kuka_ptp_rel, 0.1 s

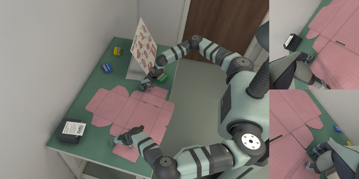R joints 87 46 72 88 53 21 -42, 543 -264 795, -20 3 -98, 97 -15 -20, 26, tips 13 20 104, 17 57 105, 3 59 105, -10 59 102. L joints 87 35 69 87 43 22 -52, 572 170 797, -10 1 -100, -98 14 10, 81, tips 13 10 103, 18 -89 104, 3 -90 105, -11 -90 102. Torso joints 724. Base. Camera 369 614 1830, 19 -62 -76, -96 -28 0

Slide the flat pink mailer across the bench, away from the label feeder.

R: GRIP(26.5)
